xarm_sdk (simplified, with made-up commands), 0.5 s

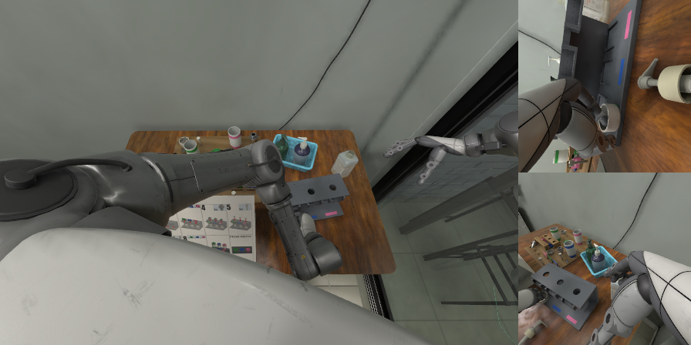R 618 -262 301, -47 33 -82, 68 73 -10, 104, tips 9 -10 133, 25 112 135, 6 113 135, -11 113 131. L 399 6 42, -1 62 -79, -100 -6 -4, 8, tips 16 -33 134, 17 -68 135, 7 -47 78, -11 -43 71. Base. Head 22 58. Camera 120 23 846, 49 20 -85, 37 -93 0
right.set_servo_cartesian([618.2, -262.2, 300.6, -173.2, -34.7, 133.4])
right.set_gripper_position(850)
right.move_thumb(8.8, -10.0, 133.1)
right.move_index(24.8, 112.3, 134.9)
right.move_middle(6.5, 112.7, 135.3)
right.move_ring(-11.3, 113.1, 131.3)
left.set_servo_cartesian([398.7, 6.5, 42.2, -177.0, 37.9, -84.7])
left.set_gripper_position(68)
left.move_thumb(15.7, -33.0, 133.9)
left.move_index(16.6, -67.8, 135.2)
left.move_middle(7.0, -47.1, 77.6)
left.move_ring(-10.8, -43.4, 71.4)
base.move(0.0, 0.0, 0.0)
head.move(21.9, 58.1)

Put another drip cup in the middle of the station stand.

right.set_servo_cartesian([618.1, -262.3, 300.3, -173.2, -34.7, 133.4])
right.move_thumb(8.8, -9.9, 133.1)
right.move_index(24.9, 112.2, 134.9)
right.move_middle(6.5, 112.7, 135.4)
right.move_ring(-11.4, 113.0, 131.4)
left.set_servo_cartesian([397.8, -11.0, 65.0, -176.9, 38.0, -84.6])
left.set_gripper_position(66)
left.move_thumb(15.4, -32.3, 134.1)
left.move_index(16.4, -67.9, 134.9)
left.move_middle(7.0, -47.2, 79.6)
left.move_ring(-10.8, -43.4, 71.5)
